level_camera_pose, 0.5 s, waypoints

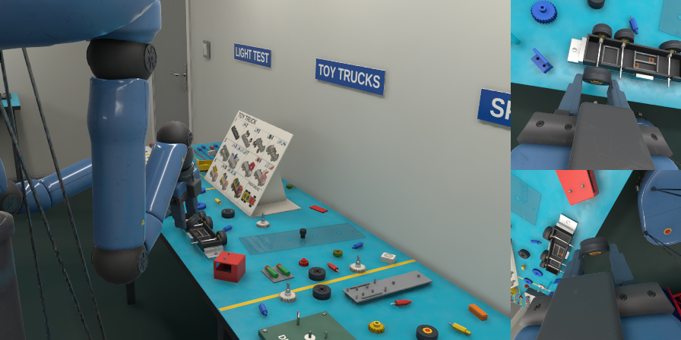R -164 508 1180, 6 97 24, -44 24 -86, 42. L -272 599 1445, 60 74 29, 44 0 -90, 42. Base. Camera 668, 0 31 95, 100 -1 0
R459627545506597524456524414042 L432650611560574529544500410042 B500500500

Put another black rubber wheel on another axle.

R459627545506597524456524414033 L433661612561574529543500410032
